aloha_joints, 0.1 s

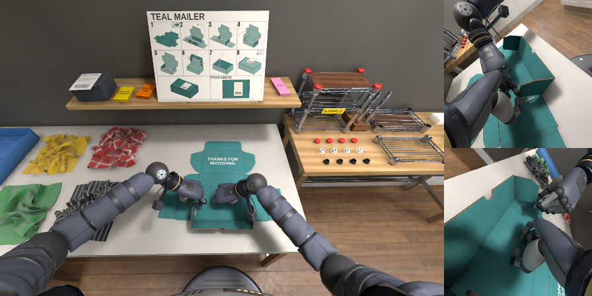R joints 13 13 -36 85 48 -63 -67, 429 -9 -2, 15 2 -99, -1 100 1, 9, tips 17 29 106, 18 64 106, 6 43 74, -10 40 65, -21 39 59. L joints 24 35 -49 93 74 -65 -56, 405 108 41, -8 0 -100, -1 100 0, 0, tips 17 -37 106, 19 -55 107, 6 -45 63, -10 -42 56, -22 -41 51. Torso joints 829. Base. Head 0 50. Camera 125 0 736, 64 0 -77, 0 -100 0
[0.417, 0.613, -0.863, 1.619, 1.290, -1.132, -0.981, 0.00, 0.017, -0.037, 0.106, 0.019, -0.055, 0.107, 0.006, -0.045, 0.063, -0.010, -0.042, 0.056, -0.022, -0.041, 0.051, 0.227, 0.219, -0.635, 1.492, 0.834, -1.105, -1.171, 0.09, 0.017, 0.029, 0.106, 0.018, 0.064, 0.106, 0.006, 0.043, 0.074, -0.010, 0.040, 0.065, -0.021, 0.039, 0.059, 0.829, 0.000, 0.000, 0.000, 0.000, 0.880]

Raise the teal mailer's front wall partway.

[0.415, 0.647, -0.849, 1.691, 1.271, -1.126, -0.953, 0.09, 0.017, -0.029, 0.106, 0.019, -0.065, 0.107, 0.006, -0.045, 0.068, -0.010, -0.041, 0.060, -0.021, -0.039, 0.053, 0.225, 0.230, -0.636, 1.511, 0.831, -1.123, -1.159, 0.01, 0.018, 0.035, 0.104, 0.019, 0.058, 0.105, 0.006, 0.043, 0.071, -0.010, 0.040, 0.063, -0.021, 0.039, 0.056, 0.828, 0.000, 0.000, 0.000, -0.002, 0.878]
